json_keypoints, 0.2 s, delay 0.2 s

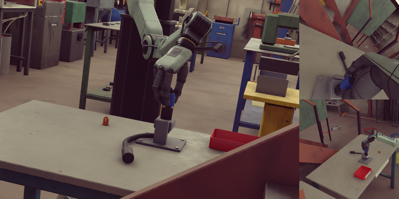R 683 431 144, 0 -1 -100, 95 -31 0, 29, tips 20 32 149, 31 79 150, 7 80 150, -14 50 70. Camera 2093 900 458, -91 -35 -21, -38 92 13
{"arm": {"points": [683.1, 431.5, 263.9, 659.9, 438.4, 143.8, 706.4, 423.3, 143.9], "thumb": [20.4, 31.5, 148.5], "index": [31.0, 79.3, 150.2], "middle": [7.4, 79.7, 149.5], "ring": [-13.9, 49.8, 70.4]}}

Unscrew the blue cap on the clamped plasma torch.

{"arm": {"points": [683.5, 430.3, 264.5, 667.3, 424.4, 144.6, 699.6, 435.5, 144.5], "thumb": [19.3, 49.5, 143.5], "index": [30.0, 69.3, 147.2], "middle": [7.4, 71.7, 146.5], "ring": [-13.9, 50.8, 67.4]}}
